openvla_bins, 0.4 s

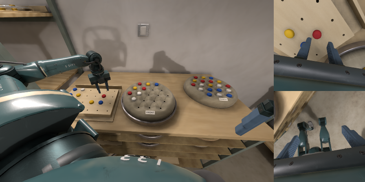R 288 111 182, 0 76 65, 80 38 -45, 110. L -217 -7 594, 0 77 64, 86 -33 39, 42. Base. Head 36 40. Camera 474, 0 -77 -64

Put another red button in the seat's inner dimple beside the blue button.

128 128 128 128 128 128 255 122 141 137 128 128 128 96 128 128 128 128 128
